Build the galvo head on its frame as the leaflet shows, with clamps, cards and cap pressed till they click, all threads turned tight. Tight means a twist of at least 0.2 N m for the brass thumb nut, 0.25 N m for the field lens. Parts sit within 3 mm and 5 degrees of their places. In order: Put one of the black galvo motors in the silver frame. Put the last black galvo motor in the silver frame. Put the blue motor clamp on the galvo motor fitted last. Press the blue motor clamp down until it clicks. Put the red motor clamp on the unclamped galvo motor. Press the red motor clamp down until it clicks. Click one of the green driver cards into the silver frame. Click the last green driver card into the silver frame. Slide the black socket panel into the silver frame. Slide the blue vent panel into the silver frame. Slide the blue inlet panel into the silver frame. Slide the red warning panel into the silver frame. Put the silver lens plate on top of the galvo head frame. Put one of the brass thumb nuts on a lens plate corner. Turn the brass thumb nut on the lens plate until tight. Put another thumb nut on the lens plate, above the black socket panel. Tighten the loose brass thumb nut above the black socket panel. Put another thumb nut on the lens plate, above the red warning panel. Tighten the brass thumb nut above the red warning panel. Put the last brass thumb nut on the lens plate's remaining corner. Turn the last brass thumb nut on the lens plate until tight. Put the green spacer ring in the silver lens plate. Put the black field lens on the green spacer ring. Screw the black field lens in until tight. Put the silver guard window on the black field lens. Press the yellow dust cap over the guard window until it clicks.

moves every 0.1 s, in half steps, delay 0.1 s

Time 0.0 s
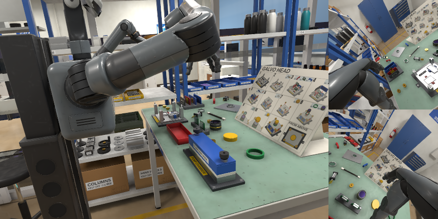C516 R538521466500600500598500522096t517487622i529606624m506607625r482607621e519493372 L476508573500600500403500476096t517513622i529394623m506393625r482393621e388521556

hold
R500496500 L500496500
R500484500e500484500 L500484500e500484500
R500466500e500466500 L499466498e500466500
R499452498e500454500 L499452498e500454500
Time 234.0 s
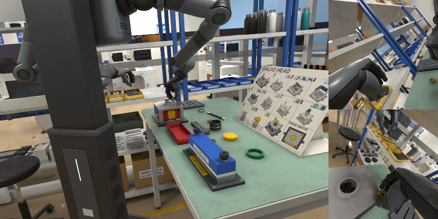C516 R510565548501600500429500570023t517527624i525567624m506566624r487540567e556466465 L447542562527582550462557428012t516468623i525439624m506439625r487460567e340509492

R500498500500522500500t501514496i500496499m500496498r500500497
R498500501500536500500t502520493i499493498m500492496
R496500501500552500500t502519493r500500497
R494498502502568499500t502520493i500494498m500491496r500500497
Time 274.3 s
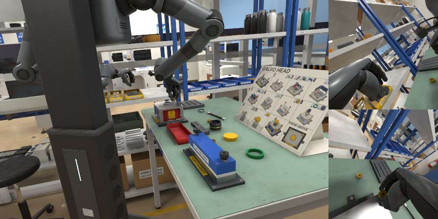C516 R510566549499600501568500573015t514531623i525561623m506565625r487540562e550479470 L446542563527582550462557427012t516468623i525439624m506439625r487460567e340508491

Rt508535484i499486495m500479490r500500497 L503498497
R508498493t507534484m500480490
Rt507532485i499487495m500480491r500501498
R508500493499502498500t506529488i499489496m500482492
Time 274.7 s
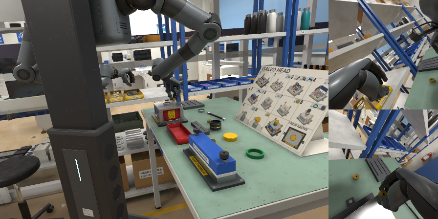C516 R510566549499600501574500567014t516532623i525561624m506565625r487540559e549481471 L447542563527582550462557427012t516468623i525439624m506439625r487460567e340508491

R508500493499510498500t506527489i499490496m500483492r500501499
R508500493497522499500t506526490m500483493r500501499e493508511
R508500493497540499500t506524491i499491497m500484493r500501499e484518517
R506500492499552498500t505524491i499492497m500485493r500501499e476530518
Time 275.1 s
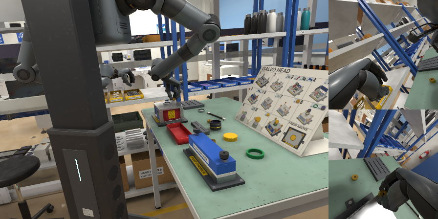C516 R510566549500600501579500562015t516531623i525561624m506565625r487542557e548482472 L447542563527582550462557427012t516468623i525439624m506439625r487460567e340508492

R506500492500546500500t505523491e479528513
R505500494498532501500m500486494
R505500494497516499500t506525490i499489496m500486494
R505500494499506498500t507528489i499487496m500484493 L499498498
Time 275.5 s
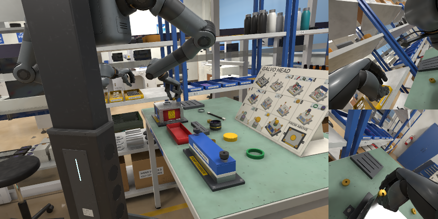C516 R510566549499600501594500535015t515531623i525563624m506564624r486543557e543487475 L447542563527582550462557427012t516468623i525439624m506439625r487460567e340509492

Rt507530488
Rt508530487i499486495
Rt506523492i499490497m500488495
R504500492498498501500t502508498i500496499m500496498 L501500497
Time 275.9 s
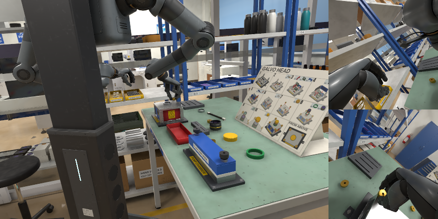C516 R510566549500600501595500532015t515531623i525563624m506563624r486543557e543488475 L447542563527582550462557427012t516468623i525439624m506439625r487460567e340508492

R504500492498494501500t500499500i500501500m500501500
R502500493500492500500t500499500i500501500m500501500
R502500493499490498500t500498500i500502500m500501500
R501500496499476498500t500498500i500501500m500502500
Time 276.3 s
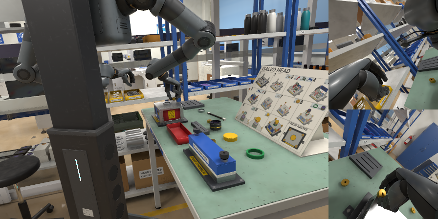C516 R510566548500600501593500536020t515529623i525566624m506565624r486543557e544487475 L447542563527582550462557427012t516468623i525439624m506439625r487460567e340508492

R500500500500454500500t500497500i500502500m500503500
R499500503501424502500i500501499e538446476
R499500503501398502500
R500500500500384500500t501498500r500499503
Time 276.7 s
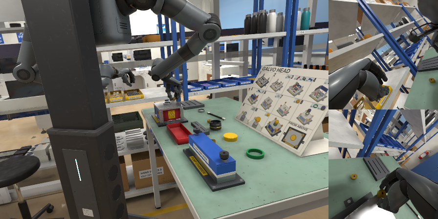C516 R510566548500600500570500571025t515526623i525568624m506568624r486543557e548481472 L447542562527582550462557428012t516468623i525439624m506439625r487460567e340508492

R500500500500386500500t501499500i500500501r500498506e532428475
R499498498501410502500r500498507
R498498501501438502500t501500500m500501500r500499506
R498500501501468502500r500500504
